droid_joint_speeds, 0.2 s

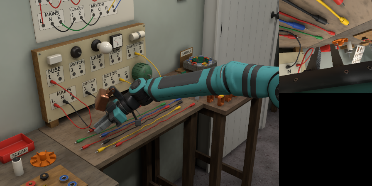R joints 19 12 100 58 44 -86, 874 -133 69, 69 39 -60, -52 85 -4, 25. Base. Camera 294 852 723, 34 -84 -41, -93 -37 -3

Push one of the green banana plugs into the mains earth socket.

[0.05, 0.31, -0.42, -0.06, 0.44, -0.08, 0.77, 0.000, 0.000, 0.00]
